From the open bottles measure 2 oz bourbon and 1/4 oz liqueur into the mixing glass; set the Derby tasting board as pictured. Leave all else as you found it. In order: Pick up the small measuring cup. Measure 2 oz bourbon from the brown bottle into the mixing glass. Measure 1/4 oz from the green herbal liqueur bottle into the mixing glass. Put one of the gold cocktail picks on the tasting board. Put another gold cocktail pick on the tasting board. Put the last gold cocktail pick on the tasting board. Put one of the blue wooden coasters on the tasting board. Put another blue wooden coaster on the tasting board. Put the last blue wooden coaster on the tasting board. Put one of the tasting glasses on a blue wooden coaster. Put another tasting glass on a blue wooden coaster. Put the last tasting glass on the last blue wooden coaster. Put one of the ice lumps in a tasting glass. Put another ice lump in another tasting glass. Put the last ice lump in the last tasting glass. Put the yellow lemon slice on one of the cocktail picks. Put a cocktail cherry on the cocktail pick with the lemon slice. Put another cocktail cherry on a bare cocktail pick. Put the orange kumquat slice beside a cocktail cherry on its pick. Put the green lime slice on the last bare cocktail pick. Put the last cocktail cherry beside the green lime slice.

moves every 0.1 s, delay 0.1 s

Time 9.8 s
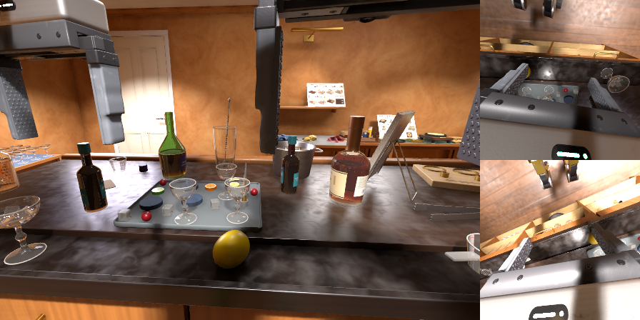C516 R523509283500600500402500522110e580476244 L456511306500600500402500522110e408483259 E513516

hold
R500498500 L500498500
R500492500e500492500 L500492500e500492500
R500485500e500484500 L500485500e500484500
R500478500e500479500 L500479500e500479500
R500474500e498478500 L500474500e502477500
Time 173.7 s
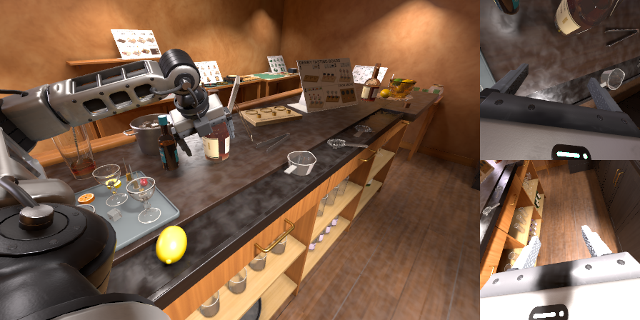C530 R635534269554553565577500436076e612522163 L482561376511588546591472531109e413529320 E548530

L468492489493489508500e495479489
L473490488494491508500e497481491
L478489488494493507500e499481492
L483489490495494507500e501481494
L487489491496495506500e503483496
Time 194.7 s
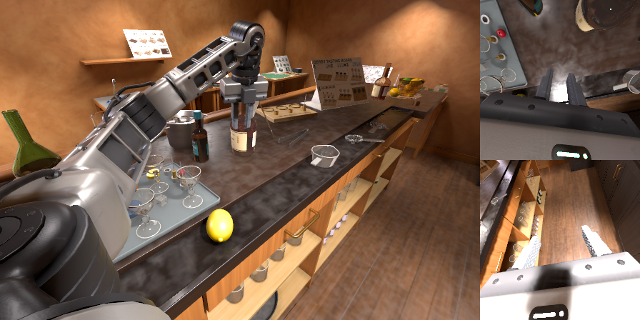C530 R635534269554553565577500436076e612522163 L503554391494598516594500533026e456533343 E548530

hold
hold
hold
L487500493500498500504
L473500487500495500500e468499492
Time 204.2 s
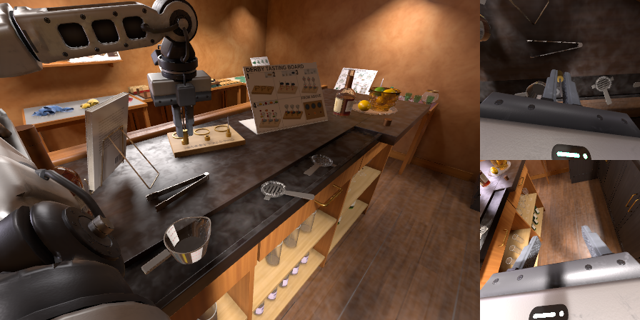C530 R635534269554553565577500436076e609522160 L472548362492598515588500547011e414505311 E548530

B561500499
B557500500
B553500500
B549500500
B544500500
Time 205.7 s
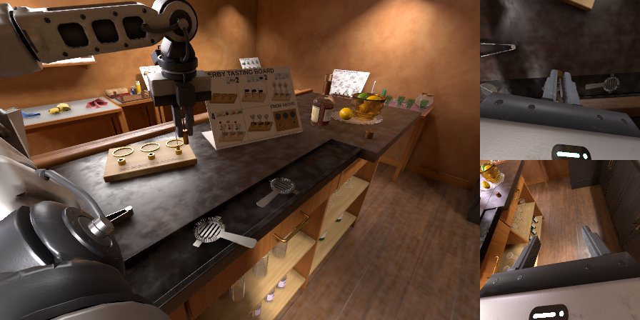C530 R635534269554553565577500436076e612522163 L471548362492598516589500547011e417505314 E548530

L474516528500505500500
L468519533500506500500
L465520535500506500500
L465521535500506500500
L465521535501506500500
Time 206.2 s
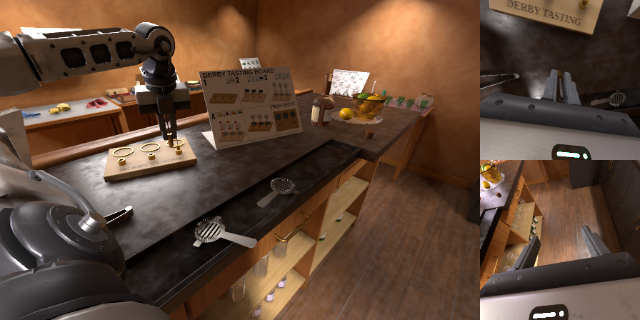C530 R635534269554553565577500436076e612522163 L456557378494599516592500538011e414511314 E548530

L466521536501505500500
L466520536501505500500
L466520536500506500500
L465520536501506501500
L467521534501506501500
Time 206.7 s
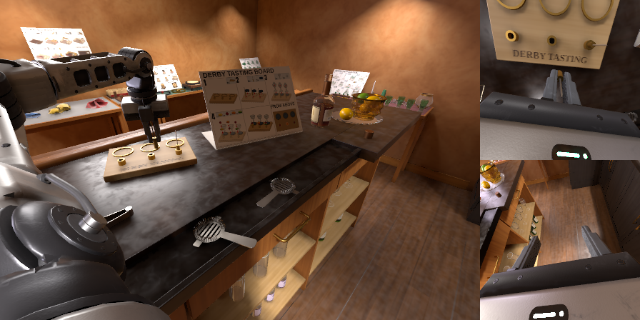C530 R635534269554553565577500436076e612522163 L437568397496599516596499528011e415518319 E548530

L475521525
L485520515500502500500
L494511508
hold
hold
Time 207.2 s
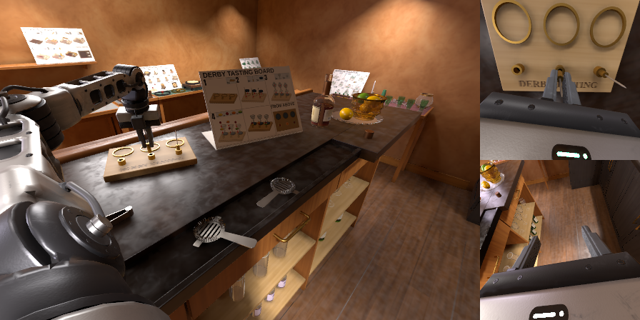C530 R635534269554553565577500436076e612522163 L428577406496599517597500523011e420529326 E548530

hold
hold
hold
L500502500
L500504500
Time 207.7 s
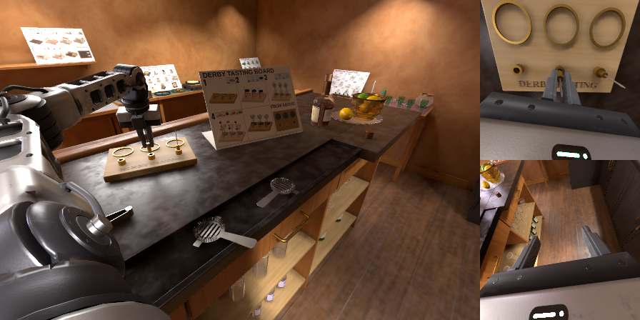C530 R635534269554553565577500436076e612522163 L428577406496598517597500523011e420529326 E548530

L501506501
L501506501
L500506500
L499505500
L500505500
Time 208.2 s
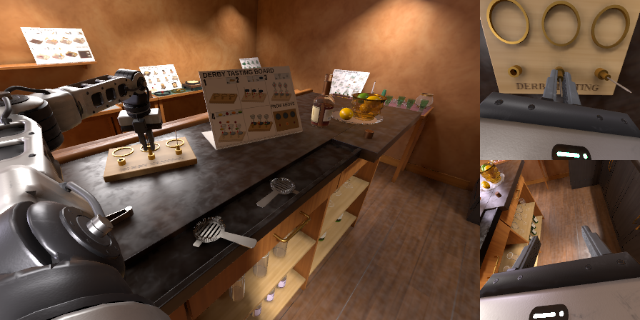C530 R635534269554553565577500436076e612522163 L428580406496598517597500523011e420530326 E548530

L500506500
L500506500
L500505500
L500503500
hold
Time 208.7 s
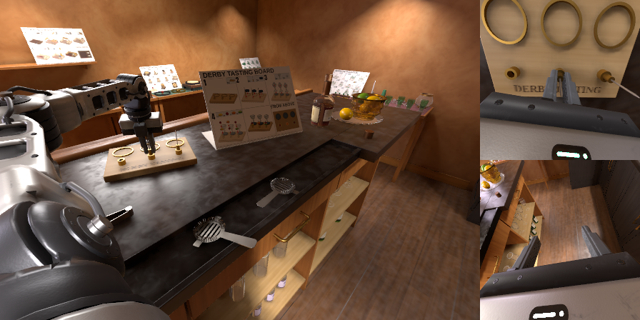C530 R635534269554553565577500436076e612522163 L428583407496598517597500523011e420530326 E548530

hold
L500500500500500500515
hold
hold
hold
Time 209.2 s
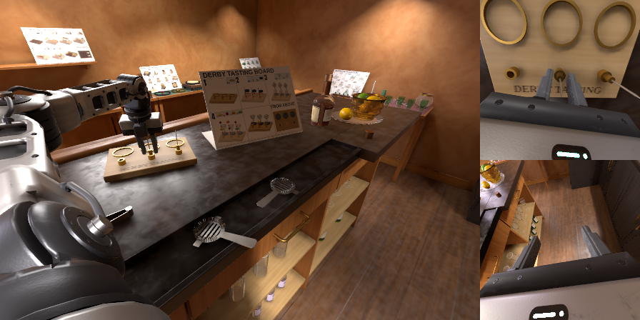C530 R635534269554553565577500436076e612522163 L428583407496598517597500523026e420530326 E548530

L500495500
L500486500
L500475500
L501466500500501500500e505515506
L502462499e510526511
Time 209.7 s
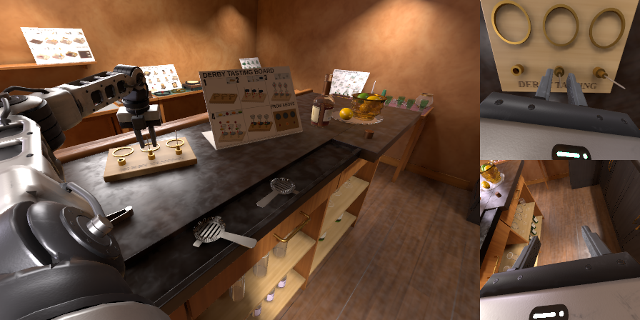C530 R635534269554553565577500436076e612522163 L428575407496598517597500523026e420530326 E548530

L510468489499503500500e501503501
L521475478498506501500e487474487
L530480469498509501500
L536485463497511500500
L538489460496512500500
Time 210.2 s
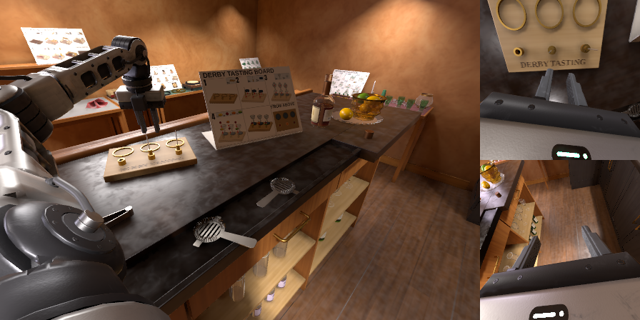C530 R635534269554553565577500436076e612522163 L438560397497599516599501513026e418526324 E548530

L539489460496512500500
L539488460496512500500
L539487460496512500500e498492495
L538487460496512500500e500484494
L538488461496511500500e503475493
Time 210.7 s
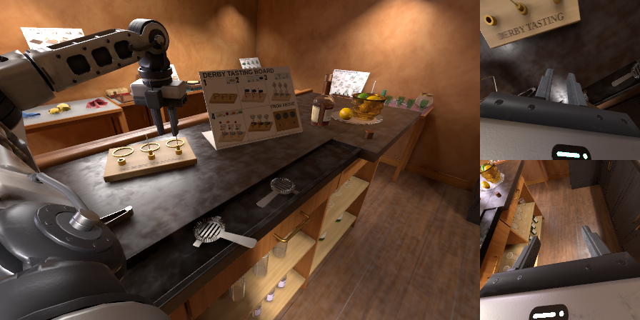C530 R635534269554553565577500436076e612522163 L458554376499599510600502491026e414519318 E548530

L536489464497510499500e505481497
L530491470497509499500e506488500
L519495481497506499500e505491500
L508498492
hold
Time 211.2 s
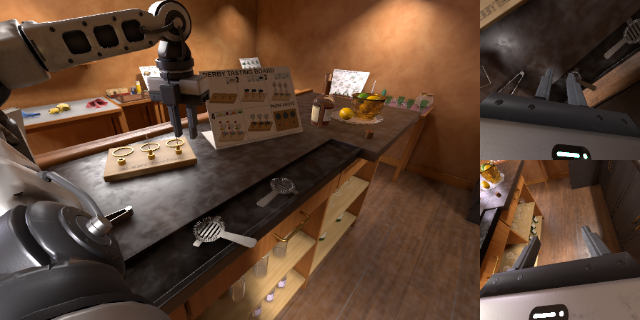C530 R635534269554553565577500436076e612522163 L473549362500600506597502476026e416510316 E548530

L500500500500500500500
hold
hold
B499500500
B495500500
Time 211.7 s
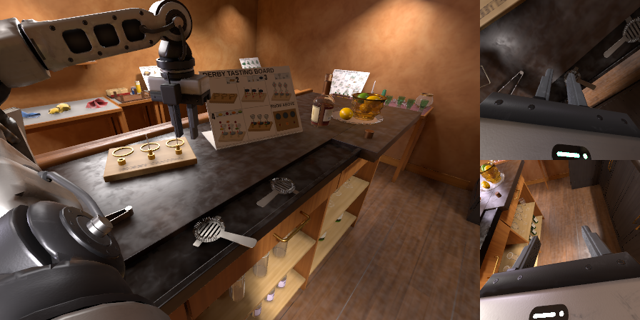C530 R635534269554553565577500436076e612522163 L473549362500600506597502476026e416509316 E548530

B488500500
B481500500
B475500501
B470500501
B465500500
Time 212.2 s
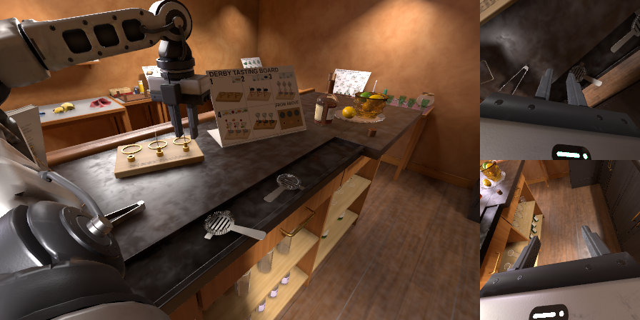C530 R635534269554553565577500436076e613522164 L473549362500600506597502476026e418509317 E548530

B459500500
B454500501
B449500501
B445500501
B441500501
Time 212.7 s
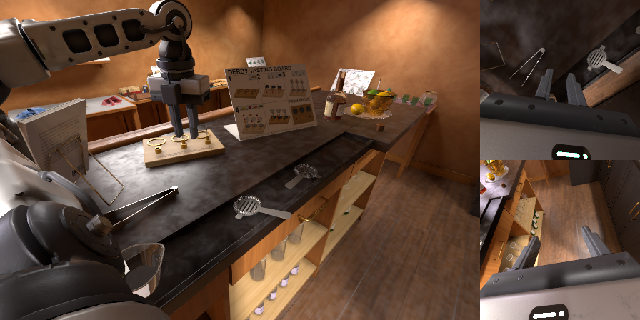C530 R635534269554553565577500436076e614522165 L473549362500600506597502476026e419509318 E548530

B437500501
B434500501
B432500501
B430500501
B427500501
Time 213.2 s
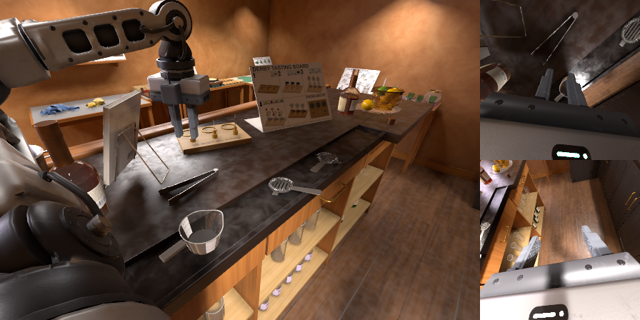C530 R635534269554553565577500436076e615522166 L473549362500600506597501476026e419509319 E548530

B426500501
B425500501
B425500501
B425500501
B426500501
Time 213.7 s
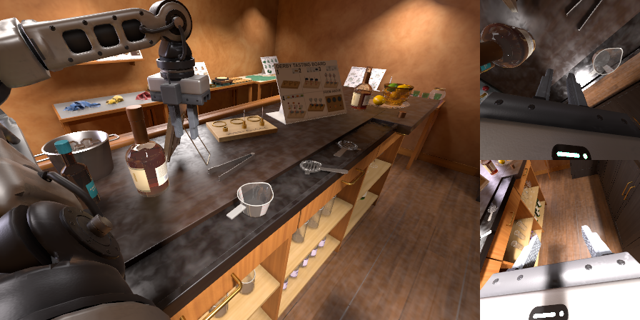C530 R635534269554553565577500436076e615522166 L473549362500600506597501476026e419509319 E548530

B427500501
B429500501
B431499501
B434499501
B437500501
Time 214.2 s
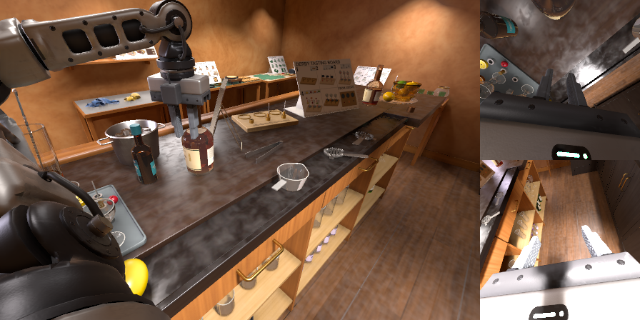C530 R635534269554553565577500436076e615522165 L473549362500600506597501476026e419509319 E548530

B441500501
B444500501
B449500501
B453500501
B458500501
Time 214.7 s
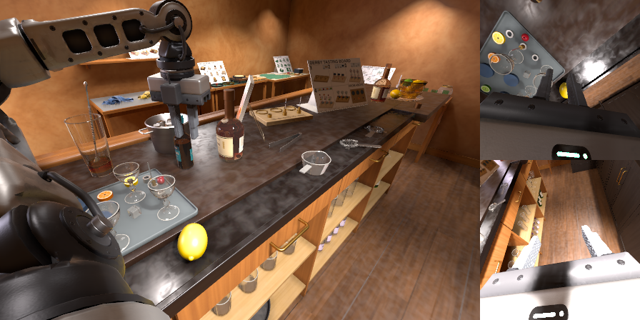C530 R635534269554553565577500436076e614522165 L473549362500600506597501476026e418509318 E548530

B464500500
B470500500
B475500500
B481500501
B487500501
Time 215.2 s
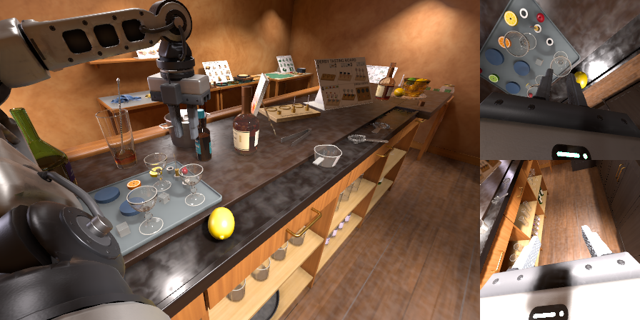C530 R635534269554553565577500436076e613522164 L473549362500600506597501476026e417509317 E548530

B493500500
hold
hold
hold
hold
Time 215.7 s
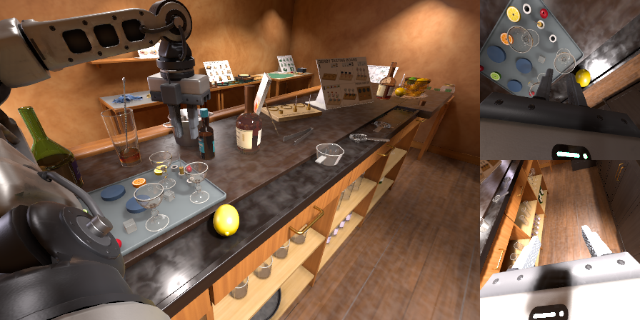C530 R635534269554553565577500436076e612522163 L473549362500600506597501476026e416509316 E548530

hold
L493500511499504500504
L485500524498507500500
L478502535497511500500e508499508
L475506541497513501500e512495509
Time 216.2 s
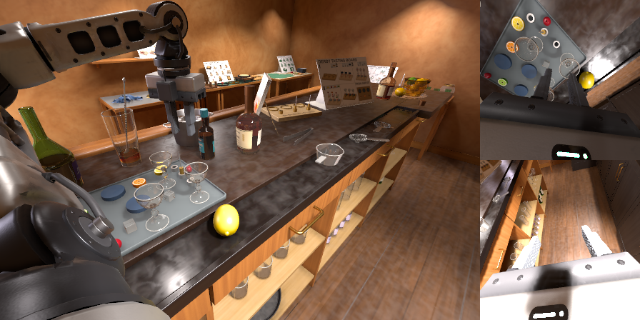C530 R635534269554553565577500436076e612522163 L469549368500600504595501469030e417510317 E548530

L477517539498512501500e511502512
L481530532498510500500
L488543520499506500500
L495550508
L500545502
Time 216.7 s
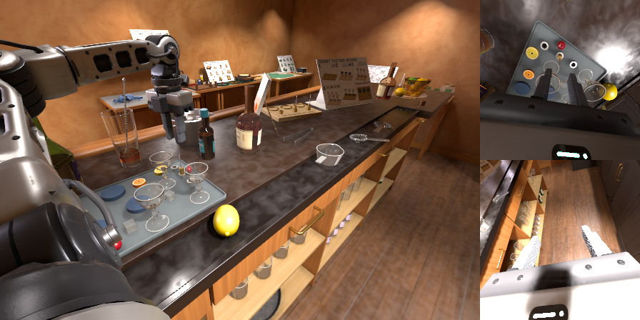C530 R635534269554553565577500436076e612522163 L459564384500600499588499453030e421514323 E548530

L501534500
L500519500
hold
hold
hold
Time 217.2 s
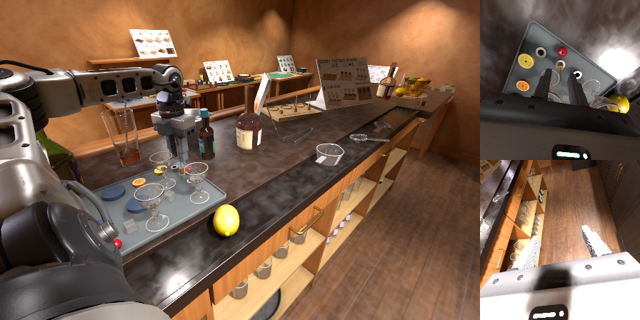C530 R635534269554553565577500436076e612522163 L459576384500600500589500454030e420520324 E548530

hold
L501508500500501500500
L501515500
L501519500
L500518500
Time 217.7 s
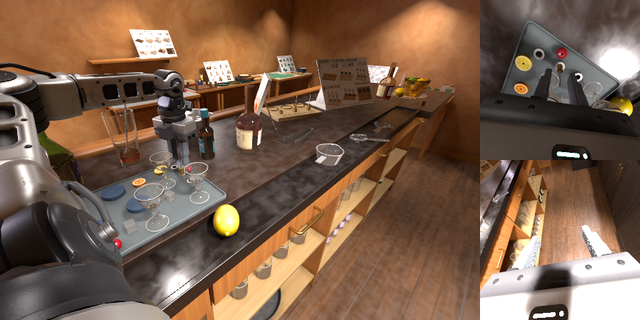C530 R635534269554553565577500436076e612522163 L459580384500600500588500453030e419521324 E548530

L500517500
L500515500
L500510500
hold
hold
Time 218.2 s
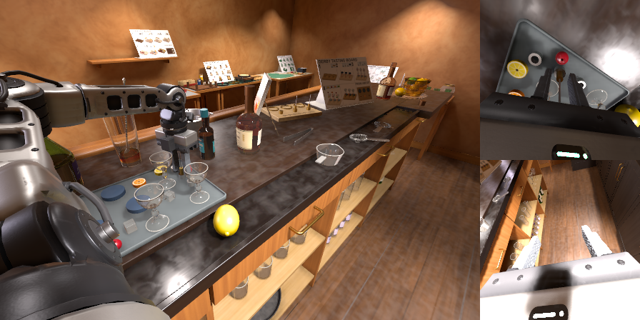C530 R635534269554553565577500436076e612522163 L459587384500600500588500453030e420523325 E548530

L500500500500500500479
hold
hold
hold
hold
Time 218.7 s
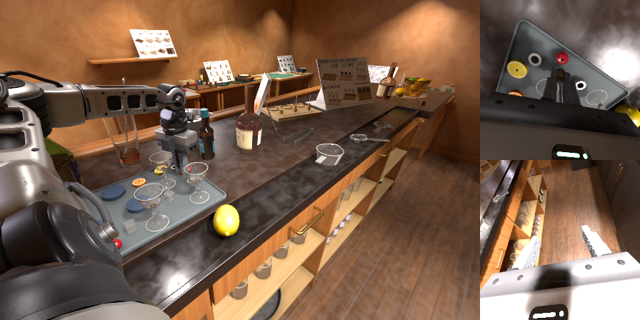C530 R635534269554553565577500436076e612522163 L459587384500600500588500453011e420523325 E548530

hold
L500490500
L500479500
L500467500
L500459499
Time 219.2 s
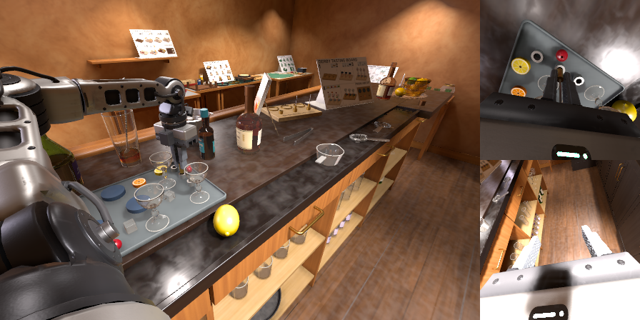C530 R635534269554553565577500436076e612522163 L459582384500600500588500453011e419522324 E548530

L502454492500498500500
L505454482500496500500
L507460470500493500500
L509468460500491500500
L509473455500490500500
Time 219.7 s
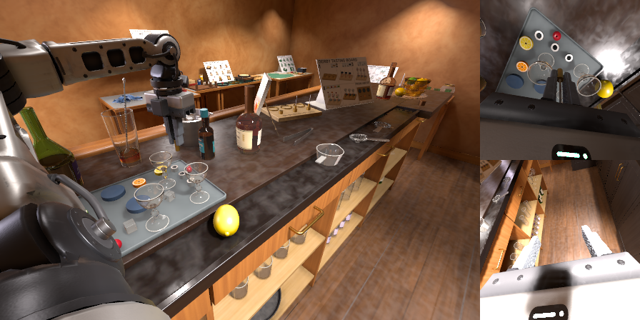C530 R635534269554553565577500436076e612522163 L462559375500600500591500460011e418512319 E548530

L510475456499489500500
L509480462499491500500
L507485471499493500500
L503492484
L501497495
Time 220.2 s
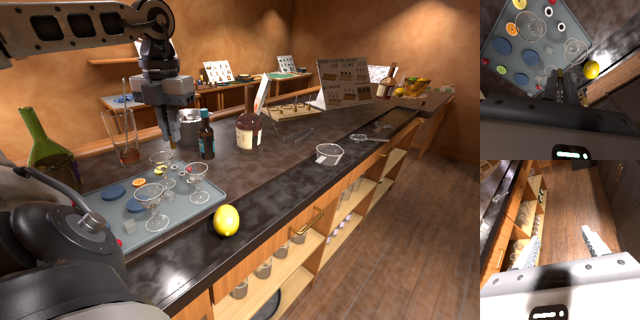C530 R635534269554553565577500436076e612522163 L466548356500600500597500474011e413503308 E548530

hold
hold
hold
B503500500
B508500500
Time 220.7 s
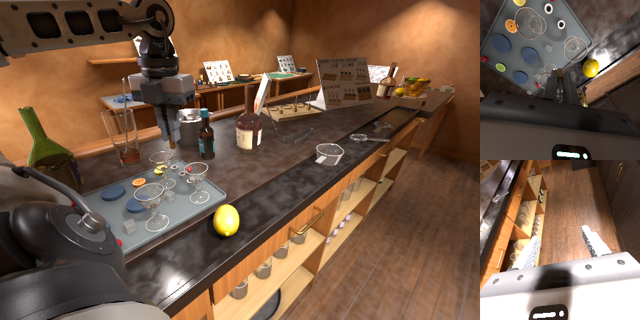C530 R635534269554553565577500436076e612522163 L466548355500600500597500474011e413503307 E548530

B515500500
B520500500
B526500500
B531500500
B537500499
